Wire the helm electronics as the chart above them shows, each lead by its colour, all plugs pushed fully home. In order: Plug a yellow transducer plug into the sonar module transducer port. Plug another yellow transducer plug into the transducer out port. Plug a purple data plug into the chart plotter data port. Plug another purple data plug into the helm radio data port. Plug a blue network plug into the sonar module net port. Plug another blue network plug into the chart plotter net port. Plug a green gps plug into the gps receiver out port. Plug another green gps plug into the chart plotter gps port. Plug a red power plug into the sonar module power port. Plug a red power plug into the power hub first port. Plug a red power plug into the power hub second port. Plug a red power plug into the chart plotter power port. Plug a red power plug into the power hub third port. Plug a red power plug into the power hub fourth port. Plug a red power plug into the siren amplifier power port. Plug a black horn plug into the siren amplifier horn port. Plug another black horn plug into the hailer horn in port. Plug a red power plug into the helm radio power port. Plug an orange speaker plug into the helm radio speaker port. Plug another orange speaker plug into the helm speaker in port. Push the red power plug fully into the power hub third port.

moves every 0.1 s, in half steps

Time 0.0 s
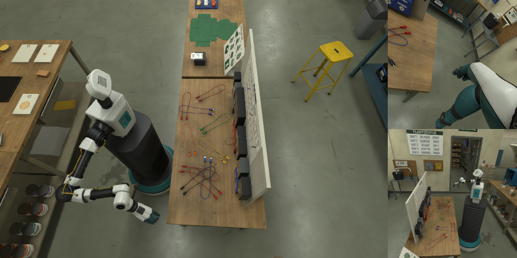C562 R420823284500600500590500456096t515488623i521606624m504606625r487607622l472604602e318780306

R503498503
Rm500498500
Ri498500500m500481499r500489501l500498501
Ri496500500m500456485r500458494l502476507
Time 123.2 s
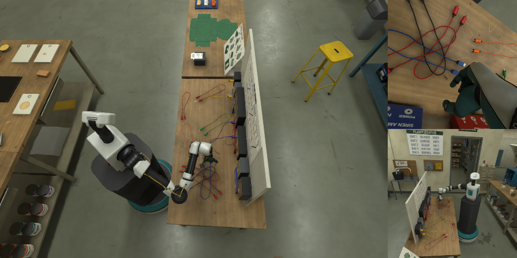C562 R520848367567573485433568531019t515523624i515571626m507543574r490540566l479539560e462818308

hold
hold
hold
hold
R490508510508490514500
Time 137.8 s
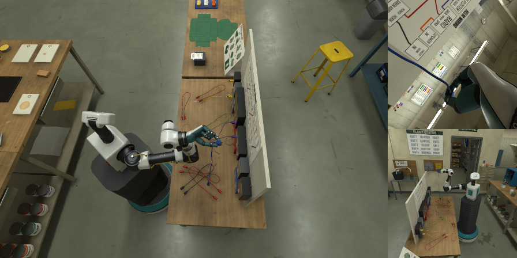C562 R517715345583491445555500583003t516534624i516559625m507545563r490543556l478542550e481789362

B502504497
B506510492
B510517486
B514524481
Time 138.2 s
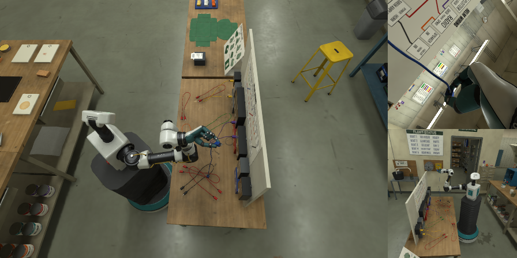C562 R516715344582491444557500583003t516534624i516559625m507545563r490543556l478542550e479789364

Rt505534484 B519531475
B523537470
B526542466
B529547462
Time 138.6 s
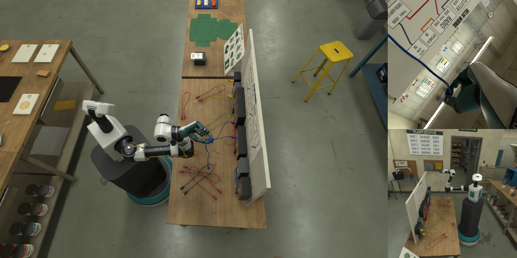C562 R508715349578491438562500578003t516534624i516559625m507545563r490543556l478542550e474789371

B533551458
B535555455
B538559452
B539561449
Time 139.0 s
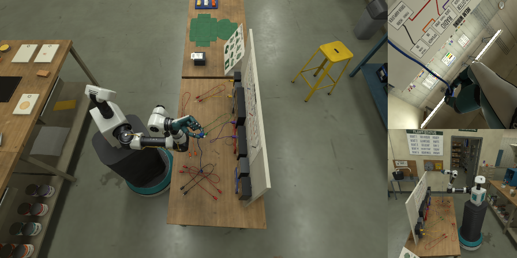C562 R497715357569491428572500569003t516534624i516559625m507545563r490543556l478542550e466789382

B541563447
B541564447
B542564447
B541564447
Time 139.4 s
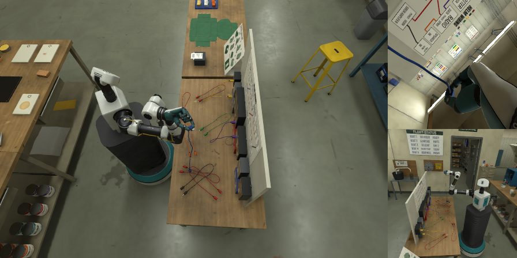C562 R485715367557491418582500557003t516534624i516559625m507545563r490543556l478542550e459789396

B540562449
B539561450
B538559452
B536556454
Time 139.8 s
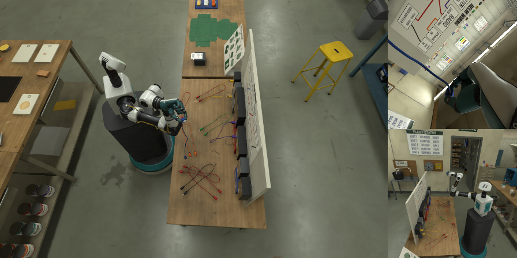C562 R478715377546491412589500546003t516534624i516559625m507545563r490543556l478542550e454789410

B533551458
B530547461
B526542466
B522536470
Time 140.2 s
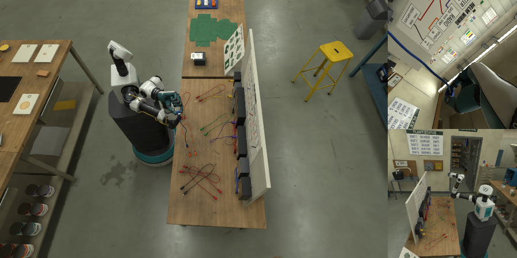C562 R471715388534491406594500534003t516534624i516559625m507545563r490543556l478542550e452789422

B518530476
B514523481
B510516487
B506510492
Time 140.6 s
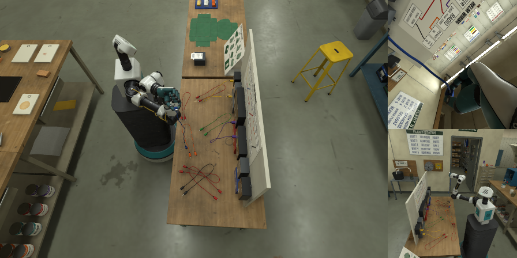C562 R469715393529491405596500529003t516534624i516559625m507545563r490543556l478542550e451789428

hold
hold
hold
hold
